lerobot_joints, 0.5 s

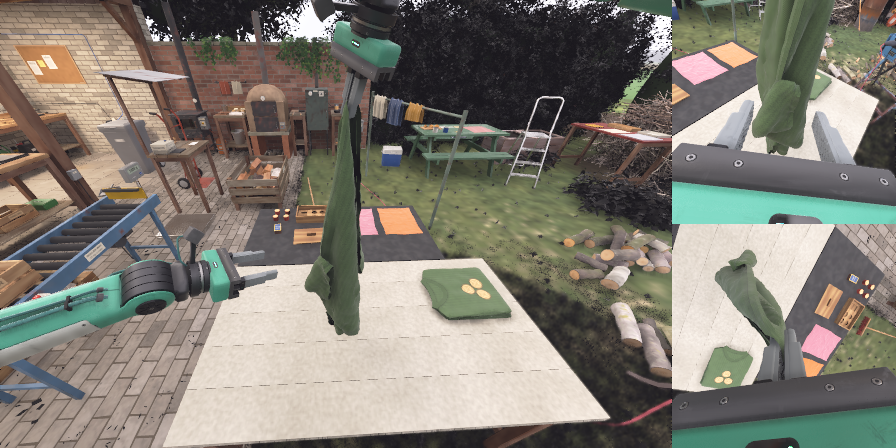R joints 141 17 -117 73 136 -79 97, 635 -47 861, 25 21 -94, 72 61 33, 3. L joints 63 71 -74 133 62 -20 15, 516 149 554, 53 -78 -33, -83 -56 -2, 65. Torso joints 934. Base. Head -2 36. Camera 143 -2 941, 81 -3 -59, -4 -100 0
{"right_j1.pos": 141.3, "right_j2.pos": 17.1, "right_j3.pos": -117.0, "right_j4.pos": 72.7, "right_j5.pos": 135.7, "right_j6.pos": -79.2, "right_j7.pos": 96.8, "right_grip.pos": 2, "left_j1.pos": 63.5, "left_j2.pos": 71.3, "left_j3.pos": -73.5, "left_j4.pos": 133.4, "left_j5.pos": 62.1, "left_j6.pos": -19.5, "left_j7.pos": 15.4, "left_grip.pos": 59, "t1.pos": 934.3, "forward.pos": 0.0, "left.pos": 0.0, "turn_left.pos": 0.0, "pan.pos": -2.3, "tilt.pos": 36.1}

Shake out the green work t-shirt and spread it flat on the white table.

{"right_j1.pos": 141.4, "right_j2.pos": 15.0, "right_j3.pos": -119.5, "right_j4.pos": 71.2, "right_j5.pos": 136.2, "right_j6.pos": -81.0, "right_j7.pos": 115.1, "right_grip.pos": 0, "left_j1.pos": 41.3, "left_j2.pos": 64.4, "left_j3.pos": -60.1, "left_j4.pos": 134.5, "left_j5.pos": 31.0, "left_j6.pos": -19.4, "left_j7.pos": 35.0, "left_grip.pos": 49, "t1.pos": 934.2, "forward.pos": -0.1, "left.pos": -0.1, "turn_left.pos": 0.0, "pan.pos": -2.3, "tilt.pos": 36.1}
